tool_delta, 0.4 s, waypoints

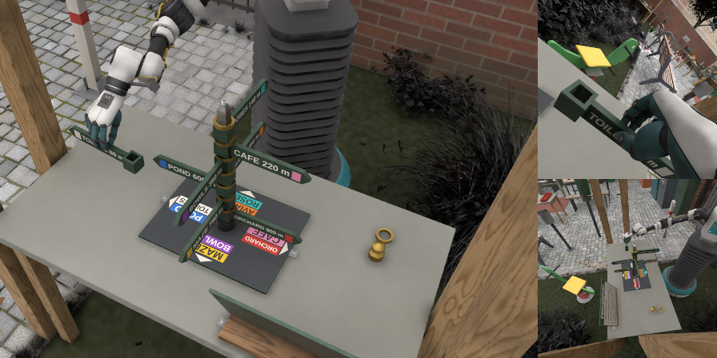R -395 988 1033, -12 98 -14, -41 -17 -90, 5, tips 19 43 122, 22 65 124, 4 63 128, -10 40 66, -21 39 59. Base. Camera 1187, 3 73 68, 100 -4 0

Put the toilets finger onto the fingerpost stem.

R555518341498495497495t502525486i499485495m501489496l500500500 B500500500
